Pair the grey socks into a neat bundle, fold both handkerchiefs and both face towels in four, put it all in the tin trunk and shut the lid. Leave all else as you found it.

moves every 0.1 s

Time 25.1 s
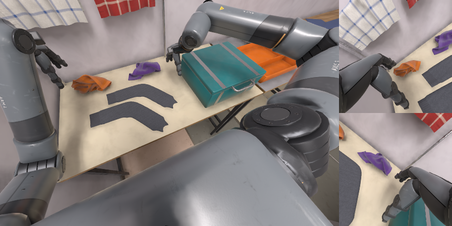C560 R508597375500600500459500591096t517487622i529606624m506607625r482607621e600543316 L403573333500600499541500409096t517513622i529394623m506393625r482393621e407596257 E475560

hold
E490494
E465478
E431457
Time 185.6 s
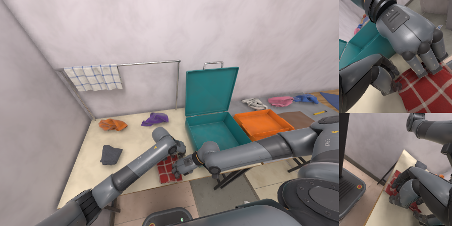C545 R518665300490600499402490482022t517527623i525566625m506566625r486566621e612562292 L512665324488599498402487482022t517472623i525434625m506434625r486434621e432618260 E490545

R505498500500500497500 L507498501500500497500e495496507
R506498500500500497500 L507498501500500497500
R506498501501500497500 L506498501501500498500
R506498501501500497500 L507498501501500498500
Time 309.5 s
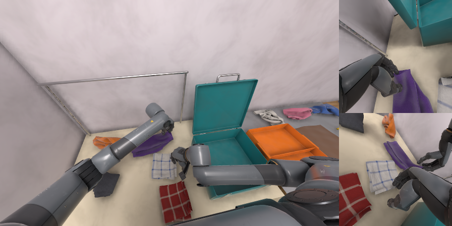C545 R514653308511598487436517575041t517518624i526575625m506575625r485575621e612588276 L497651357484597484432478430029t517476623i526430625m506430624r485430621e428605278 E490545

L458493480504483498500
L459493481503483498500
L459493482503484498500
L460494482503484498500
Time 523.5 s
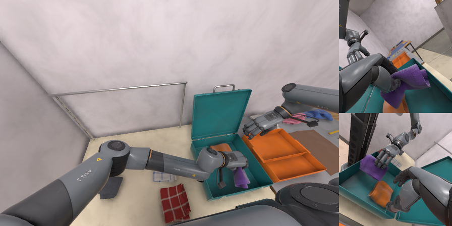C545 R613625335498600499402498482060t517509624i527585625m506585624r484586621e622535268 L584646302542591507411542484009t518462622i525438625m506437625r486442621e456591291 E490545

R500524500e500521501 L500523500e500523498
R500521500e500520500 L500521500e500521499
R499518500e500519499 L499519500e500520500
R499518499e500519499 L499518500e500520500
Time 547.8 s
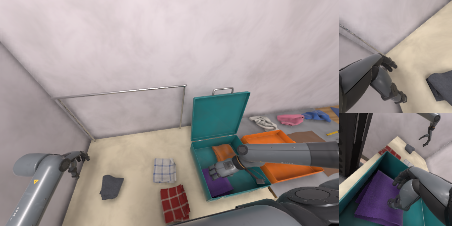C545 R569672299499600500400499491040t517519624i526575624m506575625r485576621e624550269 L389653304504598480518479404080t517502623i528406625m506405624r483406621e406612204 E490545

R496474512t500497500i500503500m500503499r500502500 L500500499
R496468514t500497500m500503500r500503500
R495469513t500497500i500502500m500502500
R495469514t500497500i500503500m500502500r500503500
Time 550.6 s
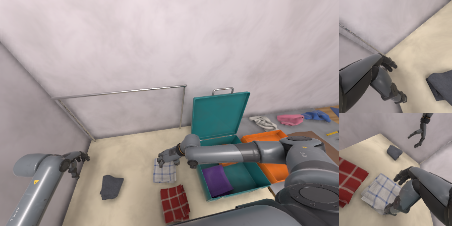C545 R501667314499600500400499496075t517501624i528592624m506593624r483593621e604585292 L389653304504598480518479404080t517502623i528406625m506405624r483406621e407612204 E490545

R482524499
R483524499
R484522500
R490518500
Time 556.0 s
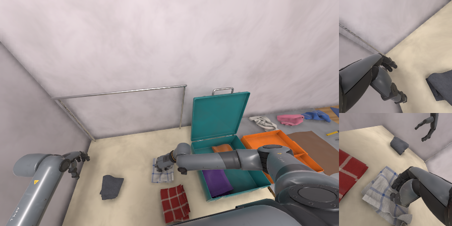C545 R493686313498600500400498496014t517535622i525564624m506566624r486563621e593598291 L389653304504598480518479404080t517502623i528406625m506405624r483406621e407612204 E490545

Rt500496501
Rt500497501r500498500
R500499500t500497501m500499501r500498500
R500496500500500499500
R500494500m500499500
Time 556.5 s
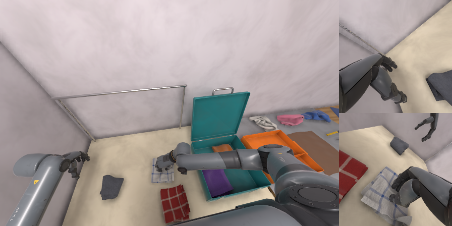C545 R493685313499600500400499496017t517531623i525564624m506565625r486560621e593598292 L389653304504598480518479404080t517502623i528406625m506405624r483406621e407612203 E490545

R500492500500500499500t500497501r500502500
R500492500t500494500i500504501m500504500r499509500
R498495500500500499500t500490500i501509501m500509500r499512500
R497499499t500497500i500503500m500503500r500505500
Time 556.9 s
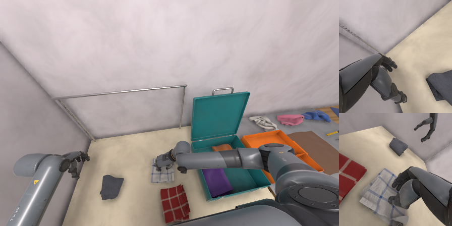C545 R493683314501600500400501496027t517525624i525568625m506569625r486568621e593597292 L389653304504598480518479404080t517502623i528406625m506405624r483406621e407612204 E490545

R497500499t500494500i501505500m500505500r499506500
R498500499t500498500i500502500m500502500r500503500
R497500499t500492500i501507500m500507500r499508500
R497500499t500498500i500502500m500502500r500502500
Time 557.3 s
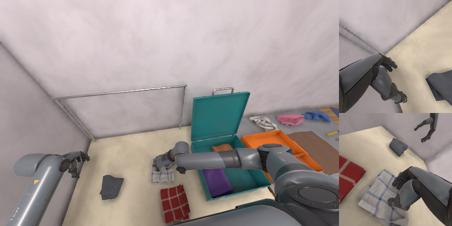C545 R491683313501600500400501496040t517519624i526575625m506575625r485575621e592598292 L389653304504598480518479404080t517502623i528406625m506405624r483406621e407612203 E490545

R497499499t500494500i501506500m500506500r499506500
R497499500t500498500i500502500m500502500r500502500
R497499500t500493500i501507500m500507500r499507500
R497500499t500498500i500502500m500502500r500502500
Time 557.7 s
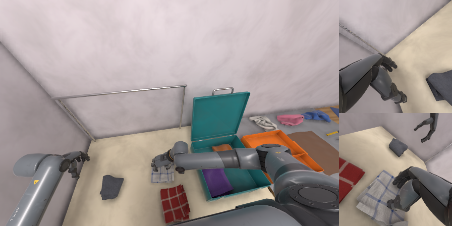C545 R490683313501600500400501496050t517514624i527580625m506580625r484580621e592598292 L389653304504598480518479404080t517502623i528406625m506405624r483406621e407612203 E490545

R497500499t500493500i501506500m500506500r499506500
Rt500492500i501507500m500507500r499507500
R499502500
R500505500m500504500
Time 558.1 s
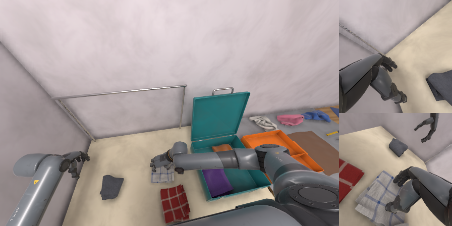C545 R489683313501600500400501496063t517507624i527586625m506587625r484587621e591599292 L389653304504598480518479404080t517502623i528406625m506405624r483406621e407612204 E490545

R500506500
R500505500
R500504500
R500504500
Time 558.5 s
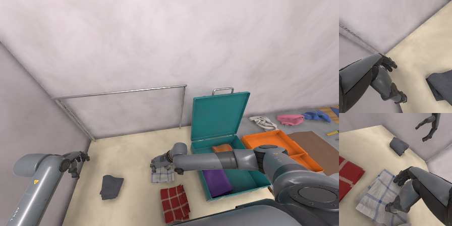C545 R489685313501600500400501496066t517506624i527587625m506588625r484588621e590600292 L389653304504598480518479404080t517502623i528406625m506405624r483406621e407612203 E490545

R500503500
R500502500
R500503500
hold
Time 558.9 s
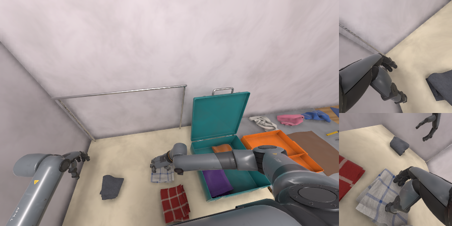C545 R489686313500600500400500496066t517505624i527587625m506588624r484588621e590600292 L389653304504598480518479404080t517502623i528406625m506405624r483406621e407612204 E490545

Ri500501500
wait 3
Rt500503500i500498500m500498500r500498500
Rt500505500i500497500r501494500
Rt501513500i500493500m500496500
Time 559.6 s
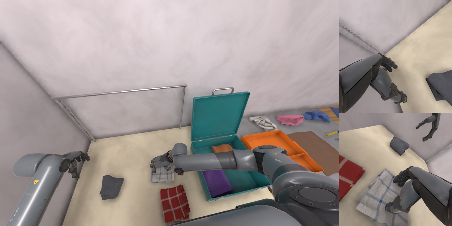C545 R489686313500600500400500496064t517507624i527587625m506587624r484585621e590600292 L389653304504598480518479404080t517502623i528406625m506405624r483406621e407612204 E490545

R501502500t501517499i499490500m500494500r500495500
Rt501516498i499490499m500493499r500496500
Rt501512498i499491499m500493499r501494500
Rt500505500m500495500r501494500
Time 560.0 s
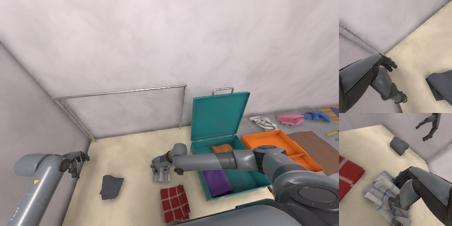C545 R489686313500600500400500496038t518524622i526576624m506579624r485579621e590600292 L389653304504598480518479404080t517502623i528406625m506405624r483406621e407612204 E490545

Rt500498500i500499500m500498500r500498500
Rt499491501i500504501m500502501r500503500
Rt499488501i501506501m500504501r500505500
Rt499489501i501506501
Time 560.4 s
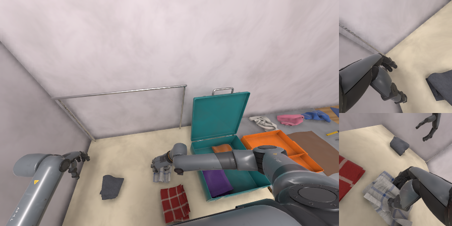C545 R489686313500600500400500496043t517518623i526577625m506579624r485579621e590600292 L389653304504598480518479404080t517502623i528406625m506405624r483406621e407612204 E490545

Rt500492500i501506500m500503500
Rt500494500m500502500r500501500
Ri500504500
R500502500t500501500i500501500r500498500
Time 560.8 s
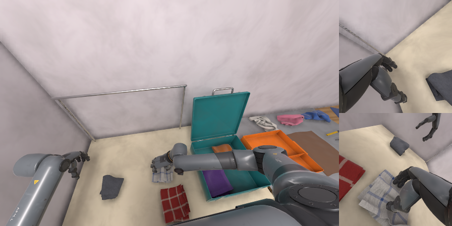C545 R489686313500600500400500496055t517510623i527581625m506581624r484581621e590600292 L389653304504598480518479404080t517502623i528406625m506405624r483406621e407612204 E490545

Rt500508500i500497500m500499500r500495500
Rt501515499i499493500m500497500
Rt501520497i499490499m500495499
Rt501518497i499489499m500494499r500497500
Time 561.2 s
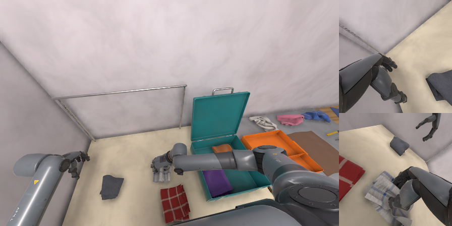C545 R489686313500600500400500496033t517527622i526574624m506577624r485576621e590600292 L389653304504598480518479404080t517502623i528406625m506405624r483406621e407612204 E490545

Ri499491499m500494499r500495500
Rt500504500m500495500r501494500
Rt500499501m500496500r501494500
Rt500497501i500499500r500495500
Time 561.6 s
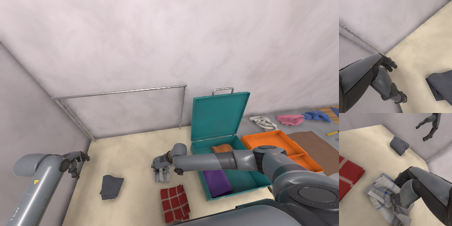C545 R489687313500600500400500496021t518532621i525567623m506571623r485569621e589600292 L389653304504598480518479404080t517502623i528406625m506405624r483406621e407612204 E490545

Rm500498501r500496500
Rt500500501i500498500m500498500r500497500
Rt500502500m500498500
Rm500498500r500498500
Rt499500500r500498500
Rt500498501i500500501
